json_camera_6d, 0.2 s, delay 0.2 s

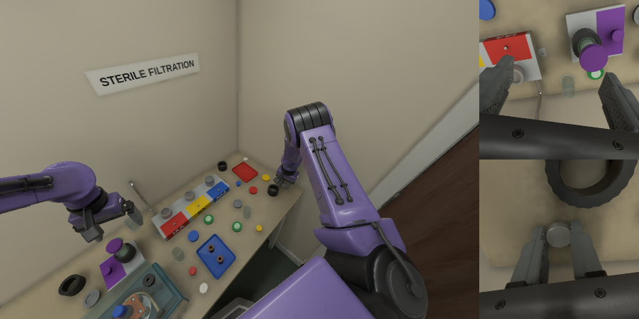R 237 135 846, 6 67 74, -80 -41 43, 27. L -349 198 465, 0 73 69, -90 30 -32, 94. Base. Camera 696, 0 -73 -69
{"right": {"position": [0.237, 0.135, 0.846], "rotation": [-0.593, 0.618, -0.515, -0.803, -0.410, 0.432], "gripper": 0.027}, "left": {"position": [-0.349, 0.198, 0.465], "rotation": [0.433, 0.619, -0.655, -0.902, 0.296, -0.315], "gripper": 0.094}, "base": [0.000, 0.000, 0.000]}

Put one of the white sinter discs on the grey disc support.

{"right": {"position": [0.231, 0.123, 0.833], "rotation": [-0.580, 0.625, -0.523, -0.813, -0.400, 0.423], "gripper": 0.022}, "left": {"position": [-0.349, 0.198, 0.465], "rotation": [0.433, 0.619, -0.655, -0.902, 0.297, -0.315], "gripper": 0.094}, "base": [0.000, 0.000, 0.000]}
